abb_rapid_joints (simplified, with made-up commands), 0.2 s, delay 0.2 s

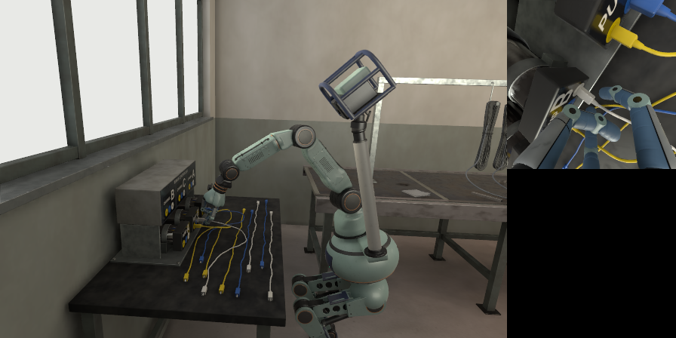R joints -17 20 87 -17 36 -153, 623 147 48, 43 1 -90, -90 0 -43, 33, tips 0 29 102, 20 10 146, -20 10 146. Torso joints 45. Base. Camera 343 1421 599, 5 -97 -24, -100 -6 3
MoveAbsJ [-16.7,19.8,87.4,-17.3,36.1,-152.8], v10, fine, tool0;
g_MoveTo 32.8;
Set_thumb [0.0,28.7,101.8];
Set_index [20.0,10.3,145.8];
Set_middle [-19.5,10.1,145.5];
Set_torso [45.3];
Set_base [0.0,0.0,0.0];

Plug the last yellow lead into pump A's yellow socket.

MoveAbsJ [-16.8,19.4,87.5,-17.2,36.4,-152.8], v10, fine, tool0;
g_MoveTo 29.1;
Set_thumb [0.0,28.6,101.9];
Set_index [17.4,9.4,146.3];
Set_middle [-17.1,9.3,146.3];
